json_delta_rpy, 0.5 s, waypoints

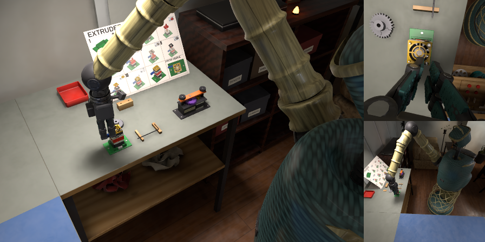R 723 -251 102, 0 0 -100, -61 80 0, 14. Base. Camera 293 447 895, 17 -71 -68, -97 -26 2

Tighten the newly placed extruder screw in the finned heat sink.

{"arm": {"position": {"x": -16.1, "y": 6.1, "z": 0.0}, "rotation": {"roll": 0.2, "pitch": -0.2, "yaw": 66.3}}, "base": {"forward": 0.2, "left": 0.1, "turn_left": 0.0}}
